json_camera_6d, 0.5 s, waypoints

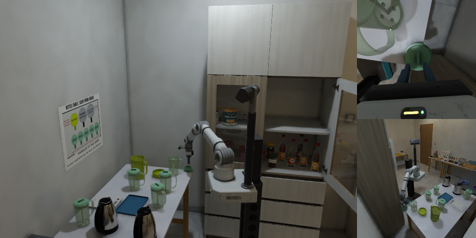R 98 415 2842, 1 96 27, -1 -27 96, 34. Base. Camera 1255, -1 -96 -27
{"arm": {"position": [0.098, 0.415, 2.842], "rotation": [-1.000, 0.013, -0.005, -0.008, -0.269, 0.963], "gripper": 0.034}, "base": [0.000, 0.000, 0.000]}

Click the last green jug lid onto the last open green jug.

{"arm": {"position": [0.095, 0.455, 2.859], "rotation": [-0.999, 0.000, 0.041, 0.039, -0.268, 0.963], "gripper": 0.034}, "base": [0.000, 0.000, 0.000]}
